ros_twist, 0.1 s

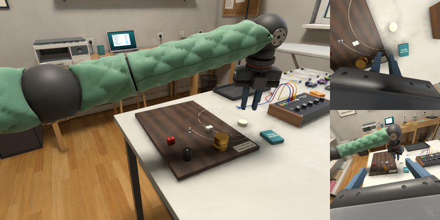R 739 -356 331, 58 75 -30, 80 -60 5, 110. L 968 -191 124, 12 3 -99, 28 -96 1, 21. Camera 392 -188 381, 80 39 -46, 43 -90 -3

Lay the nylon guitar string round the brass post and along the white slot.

right_twist: {linear: {x: 0.000, y: 0.000, z: 0.000}, angular: {x: 0.00, y: 0.00, z: 0.00}}
right_gripper: {position: 0.110}
left_twist: {linear: {x: 0.103, y: 0.056, z: -0.110}, angular: {x: 0.09, y: -0.32, z: -0.09}}
left_gripper: {position: 0.024}
